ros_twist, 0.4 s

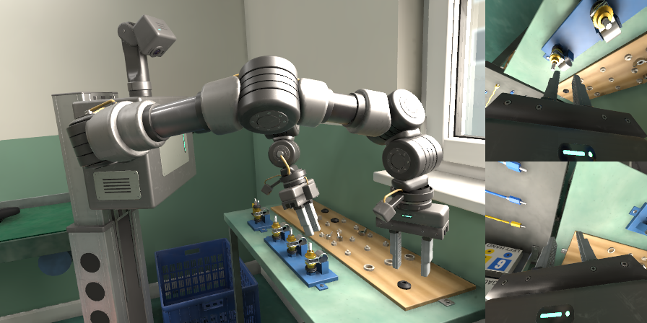R 679 -281 126, 2 4 -100, -84 55 0, 39. L 506 -72 112, 30 -17 -94, 51 86 0, 25. Base. Camera 481 -899 455, -17 97 -19, 98 16 -7

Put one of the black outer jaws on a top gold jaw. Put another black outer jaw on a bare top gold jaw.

right_twist: {linear: {x: 0.028, y: 0.146, z: -0.064}, angular: {x: 0.11, y: -0.07, z: -0.01}}
right_gripper: {position: 0.039}
left_twist: {linear: {x: 0.066, y: 0.235, z: -0.006}, angular: {x: 0.11, y: 0.20, z: 0.28}}
left_gripper: {position: 0.040}
cmd_vel: {linear: {x: 0.000, y: 0.000}, angular: {z: 0.000}}
